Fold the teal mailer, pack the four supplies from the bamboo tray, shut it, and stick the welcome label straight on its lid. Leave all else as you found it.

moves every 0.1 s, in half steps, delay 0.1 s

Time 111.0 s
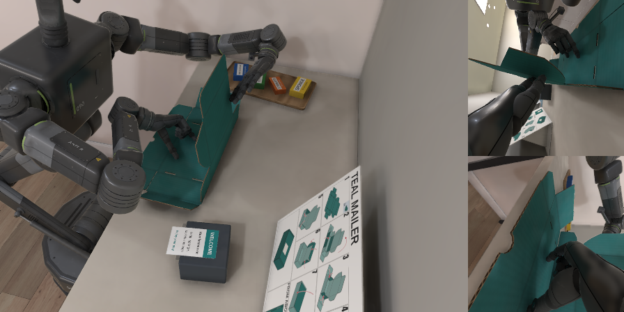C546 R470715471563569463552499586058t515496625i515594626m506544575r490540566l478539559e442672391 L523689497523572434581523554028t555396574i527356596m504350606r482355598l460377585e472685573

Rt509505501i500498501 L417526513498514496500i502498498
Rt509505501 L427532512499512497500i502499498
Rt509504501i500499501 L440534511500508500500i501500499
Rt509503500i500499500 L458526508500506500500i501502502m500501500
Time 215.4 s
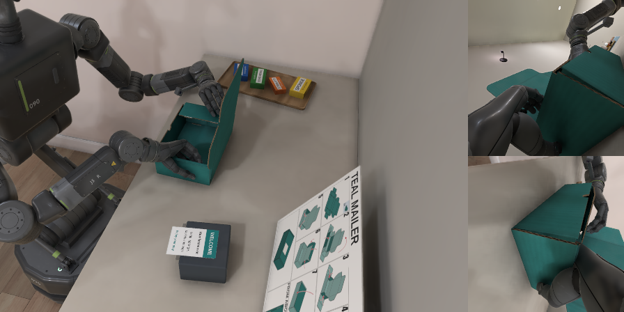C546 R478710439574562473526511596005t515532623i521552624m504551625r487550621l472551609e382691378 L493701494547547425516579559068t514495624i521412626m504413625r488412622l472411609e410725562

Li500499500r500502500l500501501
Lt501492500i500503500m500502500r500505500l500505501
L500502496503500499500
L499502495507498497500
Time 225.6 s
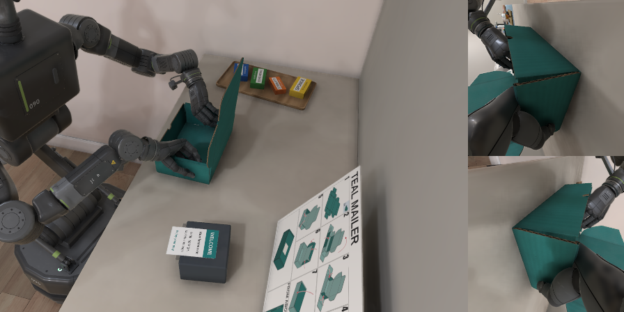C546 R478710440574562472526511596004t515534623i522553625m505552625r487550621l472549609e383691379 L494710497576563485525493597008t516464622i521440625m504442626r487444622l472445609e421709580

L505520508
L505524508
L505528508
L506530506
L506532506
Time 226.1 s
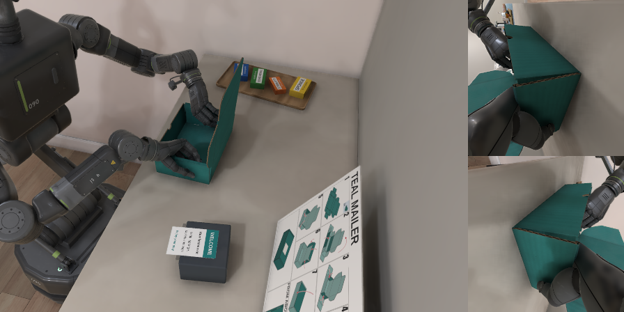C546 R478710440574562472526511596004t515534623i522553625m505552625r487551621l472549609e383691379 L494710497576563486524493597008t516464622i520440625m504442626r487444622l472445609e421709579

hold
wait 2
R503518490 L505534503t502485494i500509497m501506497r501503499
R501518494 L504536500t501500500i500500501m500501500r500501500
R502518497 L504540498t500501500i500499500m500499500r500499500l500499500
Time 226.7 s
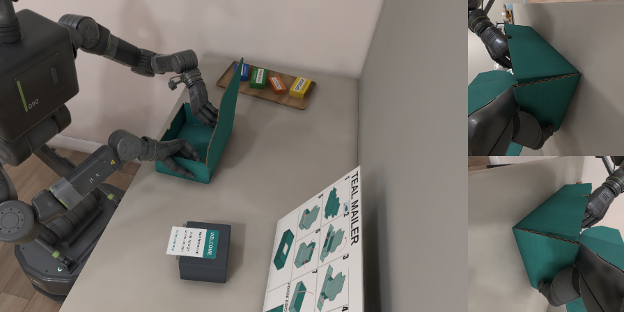C546 R478710440574562472527511596004t515534623i522553625m505552625r487550621l472549609e383692379 L494710497576563486524493597009t515465623i520440625m504442625r487444622l472445609e421709579

L503544495t500501500i500498500m500498500r500498500l500498500
L502546492t501500499i500497499m500497500r500497500l500497500
L503546490496506491500t501500499r500497500l500497500
Li500499500
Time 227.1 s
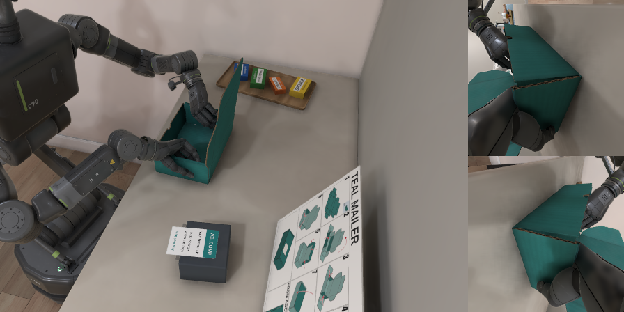C546 R477710440574562472527511596004t515533623i522552625m505551625r487550621l472549609e383692379 L493711497574566486525493597016t514469623i520438625m504439626r487441622l472442609e422709579

Lt502497499i500501500
hold
Lt502496499
Lt502495499
Lt503495499
Lt503494499
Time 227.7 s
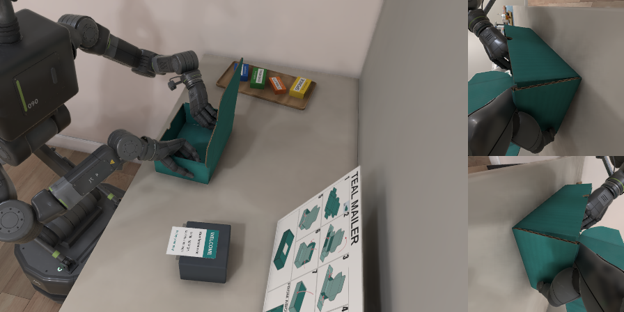C546 R477710440574562472527511596004t515533623i522552625m505551625r487550621l472549609e383692379 L493711496573566486525493596016t515469623i520438625m504438626r487440622l472441609e423709578

hold
Lt503493498
Lt501502502i501503501m500506500r500506499l500505500
Lt500504502
Li501503500m500506499r500506500
Li500506500m500507499r500505500l501503500
hold
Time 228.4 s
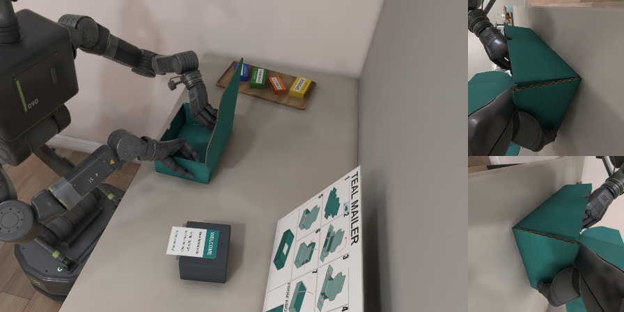C546 R477710440574562472527511596004t515533623i522552625m505551625r487550621l472549609e383692379 L493711496573567485526493596016t515473625i521441625m504444626r487446622l472446609e423709578

L508540498i500505500m501501500
Lt501489498i500504498m501503498r501502499l500502500
Lt503473492i499511495m501507496r501504499l500501500
Lt505462483i498518491m501511494r501505498
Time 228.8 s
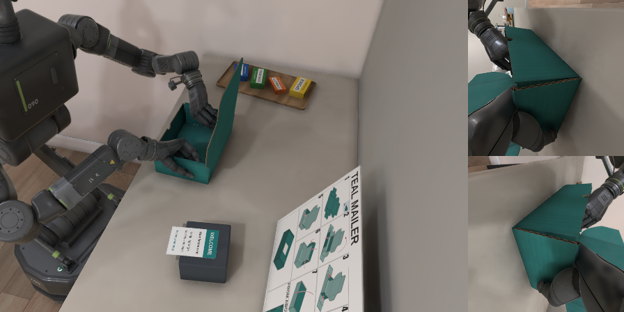C546 R477710440574562472527511596004t515533623i522552625m505551625r487550621l472549609e383692379 L493711496573567485526493596011t515471624i521444626m504446626r487448622l473448609e423709578

Lt505460480i498520490m501512494
Lt505461481r501506497
Lt505462481
Rt504534484r501498499
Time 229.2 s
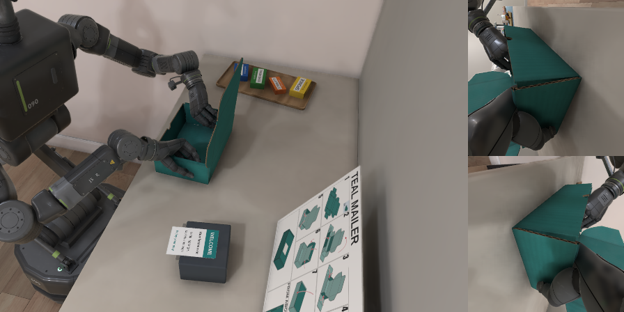C546 R477710440574562472527511596004t515533623i522552625m505551625r487550621l472549609e383692379 L493711496573566485526493596008t516468624i522445625m505446626r487448622l473448609e423709578

L507538500
L507534500
L508528502
L510522503e466518503
L510518503
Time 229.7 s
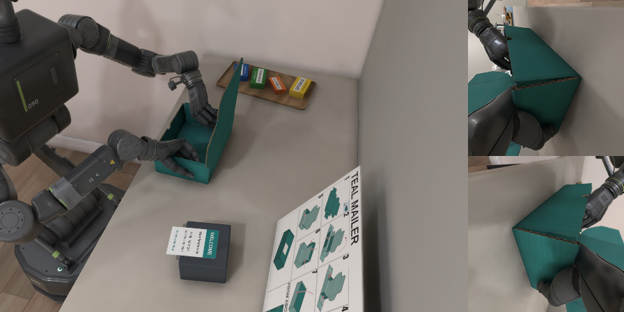C546 R477710440574562472527511596004t515533623i522552625m505551625r488550621l472549609e383692379 L493711496573566485526493596007t516468624i522445625m505446626r487448622l473448609e423709579

L509512505
L509506505
L510502506
L509500508
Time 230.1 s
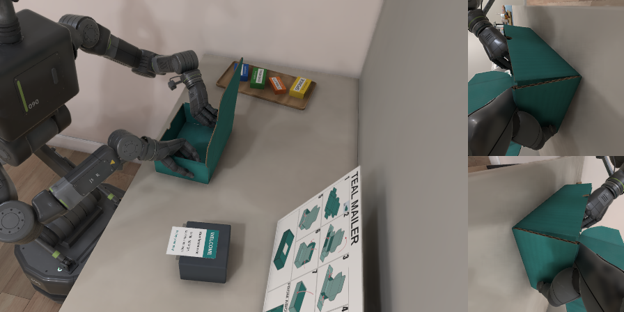C546 R477710440574562472527511596004t515533623i522552625m505551625r488550621l472549609e383692379 L493711497574566486525492596006t517467624i523446625m505447626r487448622l473448609e422709579

hold
hold
hold
hold
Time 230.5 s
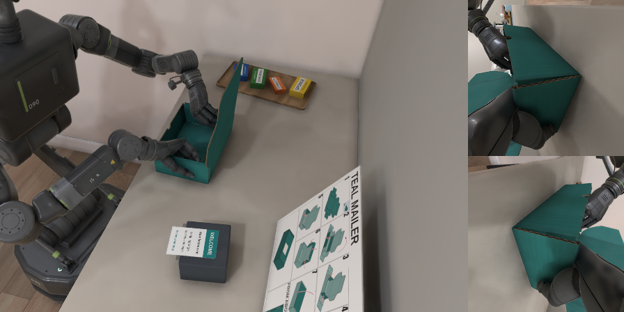C546 R478710440574562472526511596004t515533623i522552625m505551625r488550621l472549609e383692379 L493711497574565486525492596005t518466624i523446625m505446626r487448622l473448609e422709579

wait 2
R501520494t503528488i497485493m499492496r500499500 Lt501471487i497514493m499509495r501505498
R501522494501500498500t502524491i498488495m499493497 L508506507t500476490i497512495m499508496
R501524494502500497500t502520493i499489496m499494498 L509512505t499480492i498510496m499507496r501504498
R501528494505500496500t503517494i503490496m500494497 L509518505t500482494i499508497m500506497
R500532493505500496500t503516495i500491496m501494497 L507524504t500484495m501505497r501504498
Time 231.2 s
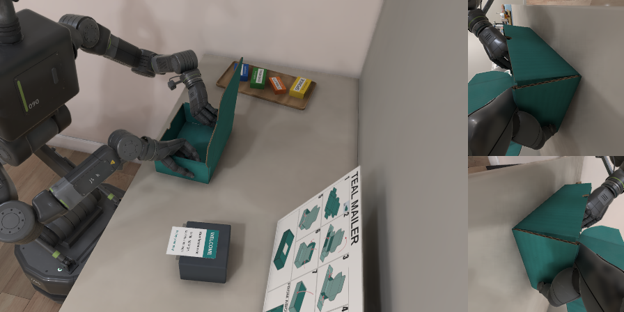C546 R477710440574562473527510596004t514533623i520552625m504551626r488551621l472549609e382692379 L493711497575565487525492597006t517467624i521445625m504446626r487448622l473448609e422709579

R501534491505500496500t502515496i500492497 L507530504t499486495i499507497r500503499
R499536490t502514496m501495498 L507532504i499506498
R499538490502498497500t503514496 L507534504t499487496m500505498
Rt503513496i500493497 L507534504493508489500t500488496
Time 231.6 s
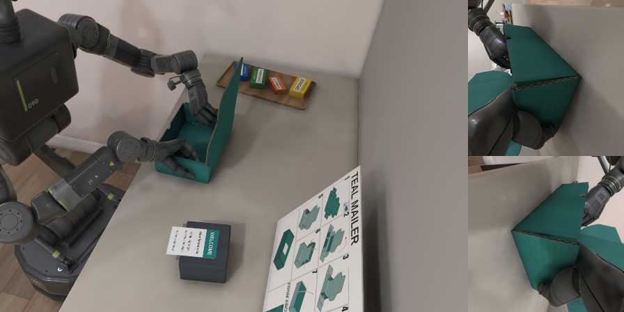C546 R477710441574562474528507596005t513532624i521552625m504551625r488551621l472549609e382693379 L493711497574566487524492597007t517467624i520445625m505446625r487448622l473448609e422709579

Li500505498m500504498
Lt500488496
Rt503513497i499494498
Rm500496498
Rt503512497 L510532503t501479492i500510496m500507497r501505498
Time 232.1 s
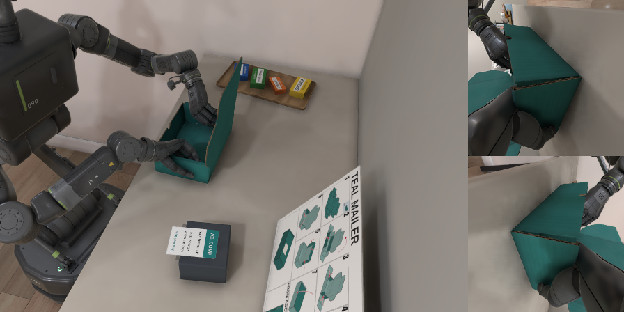C546 R477710441573563474528506596005t513531624i521551625m504551625r488551621l472549609e382693379 L492711497574566487524492597007t516467624i521445625m504446625r487448622l473448609e422709579

L510528503t503466484i499517492m500510495r501506497
L510520506t504462481i499519491m501512494r502507497
L509512508t504461480i499521490m501513494l500501500
L509504508l500502500
L508496510
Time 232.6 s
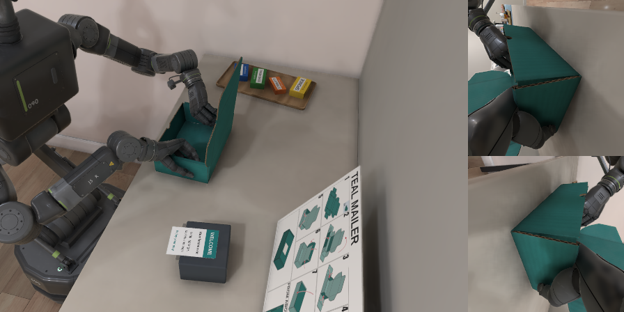C546 R477710441573563474528506596005t513531624i521551625m504551625r488551621l472549609e382693379 L492711498574566487525492597005t517466624i519446625m502447626r488448622l472449609e422708580

L510494511
L509494508l501502499
L509494508
hold
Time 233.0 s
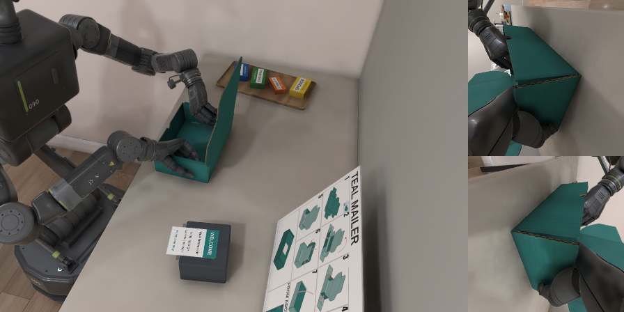C546 R477710441573563474528507596005t513531624i521552625m504551625r488551621l472549609e382693379 L492711498575565487525491596003t518465624i519447625m502447626r488448622l473450609e422708580

L509494508
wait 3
Rt504514496i500493497m501495498 L510498506t502469485i500516493m503511495r500505497l500501500
Rt504515496 L510502506t501473488i500514494m503509495r500505498
R501538487 L510508506t500477490i501512495m502508496r500504498
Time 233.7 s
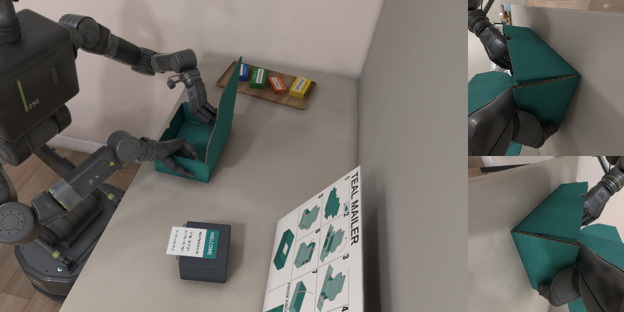C546 R477710441573563475527506596005t513532624i521551625m504551625r488551621l472549609e382693379 L492711498575565487524491597003t518465624i518447625m503447626r487448622l473450609e421708580

L510516503t500479492i502510496
L510524503t499481493m501507497e468518502
R500538488 L508532502t499482494i500509497e467520501
L508536502t499483494i500508497m501506497
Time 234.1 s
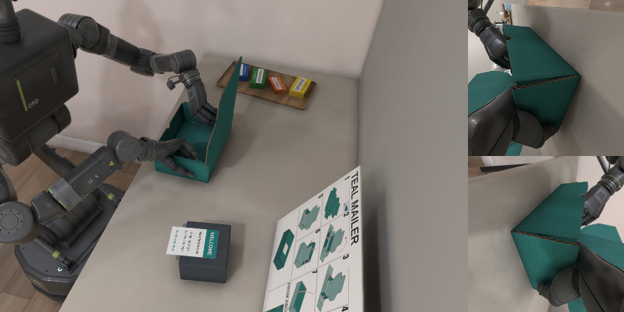C546 R477710441573563475528506596005t513532624i521552625m504551626r488551621l472549610e382693379 L492711498575564487524492597004t518467624i521447625m504447626r487448622l473450609e421709579

L508538502r501503499
L510538503t499483494i499507497
Lt499484494
Li499506497
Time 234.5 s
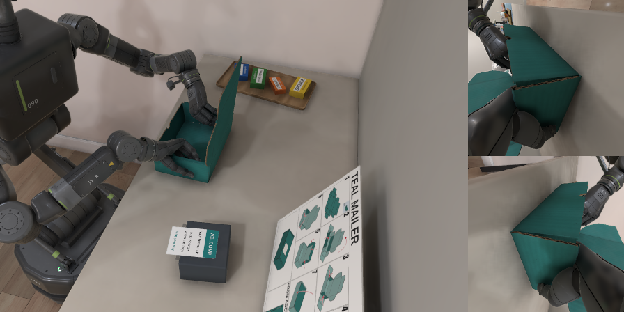C546 R477710441573563475528506596005t513532624i521552625m504551626r488551621l472549610e382693379 L492711498575565487524492597004t517467624i521448625m504448626r488448622l473450609e421709579

Lt500484495
hold
Rt502508498i499496499m500497499r500499500 Lt500492498i500503499m500503499r500501499
Rt500499500i500499500m500499500r500499500 Lt500500499i500500501m500501500r500501500
Ri500501500m500501500r500501500l500501500 Lt500501500i500499500m500499500r500499500l500499500
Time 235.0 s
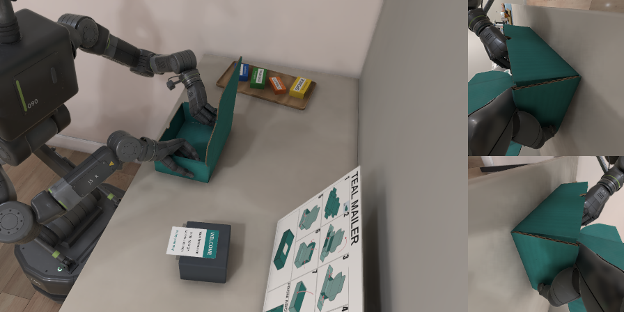C546 R477711441573563475528506596006t512531624i521552626m504552626r487551622l471549610e382693379 L492711498575565487524492597006t517468624i521447625m504447626r488448622l473450609e421709579

R502538489t501498500i500502500m500502500r500502500l500502500 Lt500501500i500498500m500498500r500498500l500498500
Rt501498500i500502500m500503500r500503500 Lt500502500m500497500r500497500
Rt501497500i500503500m500503500r500503500l500504500 Lt500502500i500497500m500497500r500497500l500496500
R506502501500500500500t500501500i500499500m500499500r500499500l500499500 L504502500500500500500t500508500i500489500m500487499r501492499l500490500
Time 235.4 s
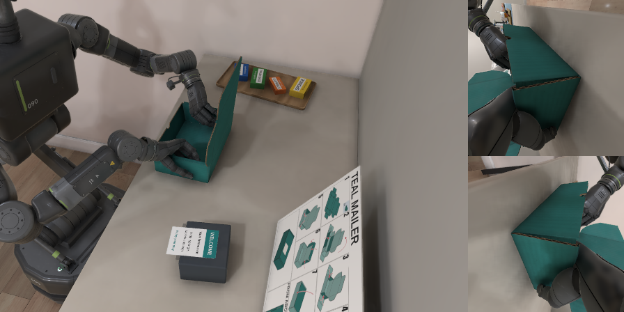C546 R476711441571565474528507596012t513528624i521555626m504555626r487554622l471552610e382693380 L492711498574566487524492597011t517470624i521444625m504445626r488445622l473448609e421709579

Rl500499500 Lt499514500i500484501m500487499r500481500l500480500
Rt500503500 Lt499520499i500481500m500484499r500484500l499479501
Rt500503499 Lt499518498m500487500
Ri500499499 L497500498t499513498r500492500l500490499
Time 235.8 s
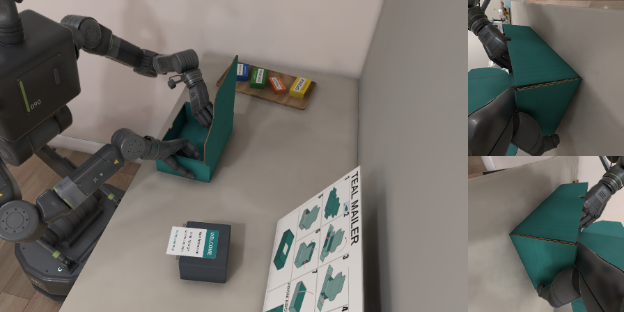C546 R478711442570567474528507596009t513530624i521554626m504553626r487552622l471551610e383692380 L493711498573567489523491597048t516489624i521425625m504427625r488429622l472426610e422709579

Rm500499499 Li500498500
R498504496t500497500i500504499m500504499r500505500l500504500 L500504500498502496500t500502500
R498504496500498493500t501491501i500514499m500515499r500514500l500515500 L500506500497504493500t500498501l500499500
R498508492499498490500t502484501i500521499m500521500r500520500l501524500 L502508501495506490500t500493501
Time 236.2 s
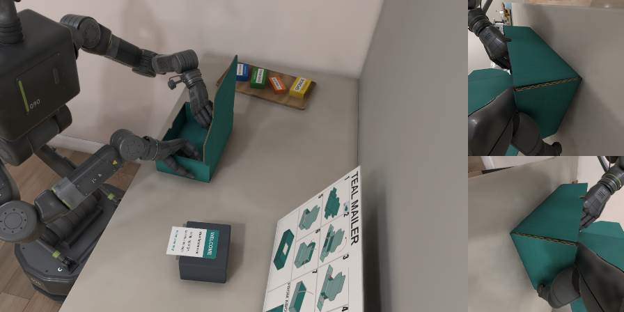C546 R478711442571565474528507596016t513527624i521558625m504558625r487557622l471555610e383692380 L493711498574566487524492597057t515495623i521423625m504423625r488423622l472421609e421709579

R499514490498496487500t502481500i500520500m500515499r500520500l500521500 L503512502491508488500t500492501
R500520488498496487500t501490500i500512501m500511500 L506516506491508488500
R498530487499496490500t500498500i500504501l501508499 L506518506495506490500t500495501
R498538487500496493500t500504500r500502500 L506520506496506491500t500496500
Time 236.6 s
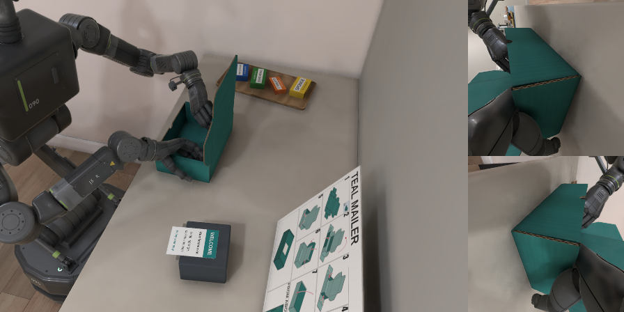C546 R478710442574562474528506596050t515512624i521577625m504575625r487576622l471576610e382694380 L493710498576563484525494597049t515487624i521423625m504423625r488423622l472421609e420709580

R499544486t500505500
R501546487 Lt500498500
R502548485
R505502499500500500500 L505502499500500500500
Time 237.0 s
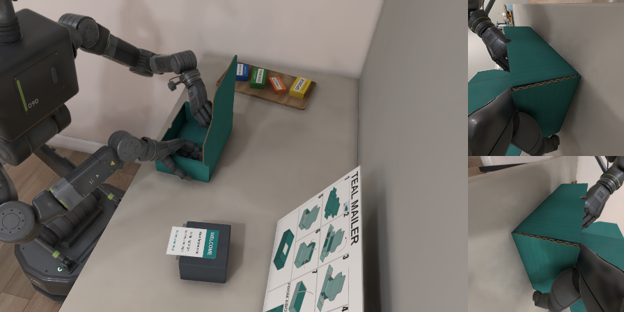C546 R477711442573564475528506596045t515517624i521577625m504576625r487577622l472580609e382693380 L493710498577562485524493597046t515484624i521423625m504423625r488423622l472421609e420709580

hold
hold
hold
hold
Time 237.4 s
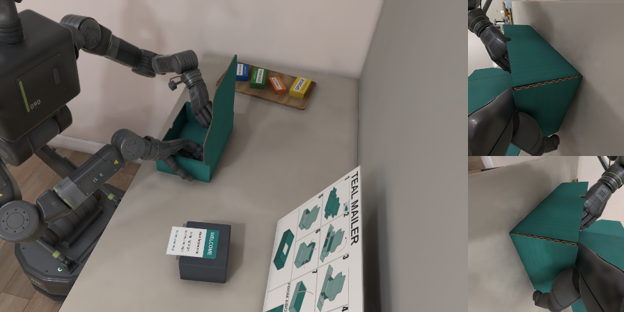C546 R478711442571565474529507596045t515517624i521577625m504576625r487577622l472580609e383693380 L494710498576564487523493597046t515484624i521423625m504423625r488423622l472421609e421709580

R498490496500498493500 L500506500
R498474492499496490500 L500510500498504496500t499499500
R497444489499494490500 L499518502498504496500
R496418491501496491500 L500528504496506495500
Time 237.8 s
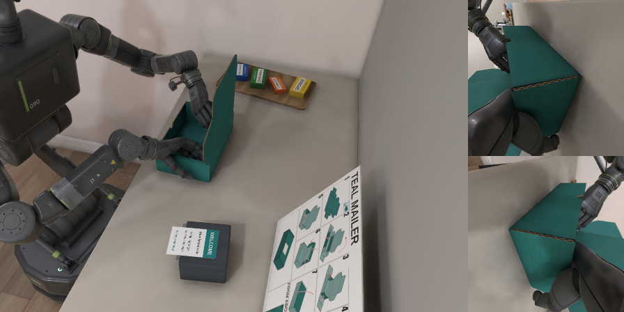C546 R478706441575562475527506596045t515517624i521577625m504576625r487577622l472580609e382692378 L494711498576563485525493597045t515483624i521423625m504423625r488423622l472421609e420709580

R496408491506500494500 L501536505496506495500
R496414488511506497500 L501542505497506493500
R494434478522512499500 L503544502
R492456470529516499500 L503542499497504489500
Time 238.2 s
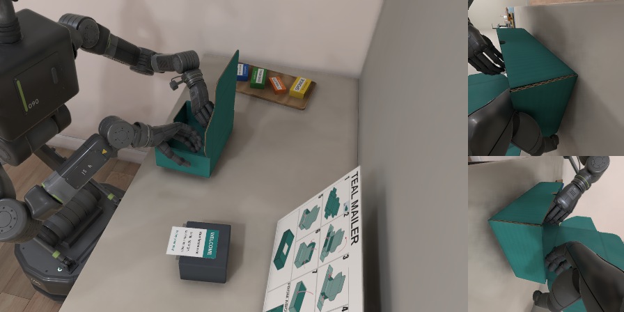C546 R477689438576561477530498595045t515517624i521577625m504576625r487577622l472580609e383686375 L494712499574565483527494596045t514483624i521423625m504423625r488423622l472421609e420708581

R490472462535520500500 L504536498t501500500
R490474462536522498500 L504532498
R489474461538522499500 L505528496
R489476463536522498500 L505524496
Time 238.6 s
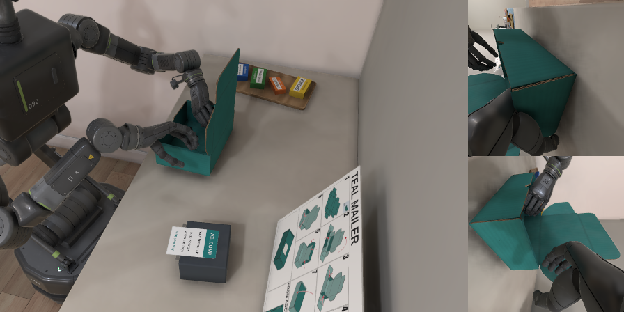C546 R474684431574565482543476587045t515517624i521577625m504576625r487577622l472580609e376690373 L494712499574565483527494596045t515483624i521423625m504423625r488423622l472421609e421708582

R490478462536522498500
R492484463536522498500
R495490462537522501500
R498496461537522501500 L502526497
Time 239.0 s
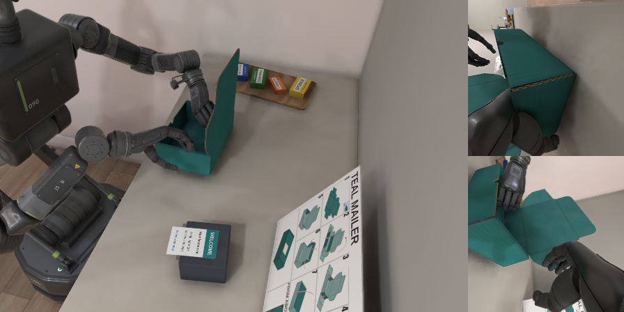C546 R471681424572568488554456571045t515517624i521577625m504576625r487577622l472580609e370695372 L494711499575564483527494596045t515483624i521423625m504423625r488423622l472421609e420708581

R501500463536522498500
R500502465536520498500
R500500465536520498500 Lt500500501
R502500466536522498500
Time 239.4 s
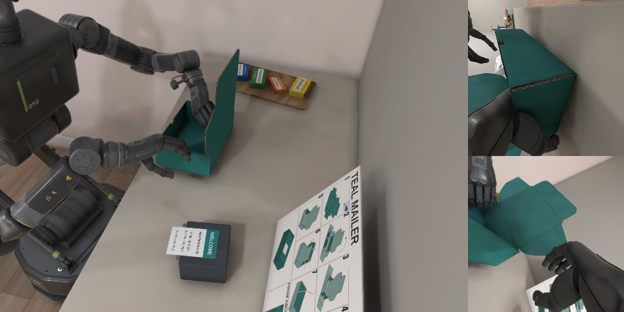C546 R471681417571570495562440550045t515517624i521577625m504576625r487577622l472580609e364702374 L494711499575564483527494596046t515484624i521423625m504423625r488423622l472421609e420708581

R514502473535522500500
R529504482535522500500 Lt500499500
R547504491535522500500 Lt500498500
R555506498533520499500
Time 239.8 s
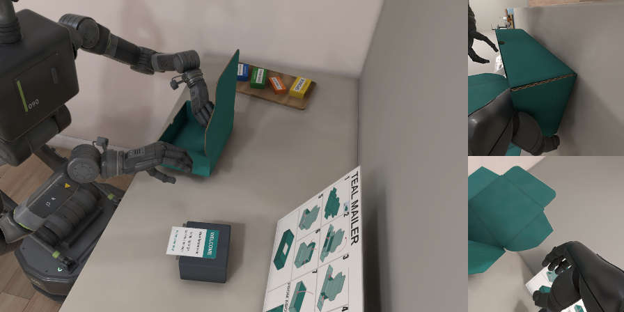C546 R475681413572570502567430524045t515517624i521577625m504576625r487577622l472580609e366709381 L494711499575564483527494596046t515484625i521423625m504423625r488423622l472421609e420708581

R550506502529516499500
R537506501519512500500 Lt500499499
R521504501510508499500 Lt500499499
hold
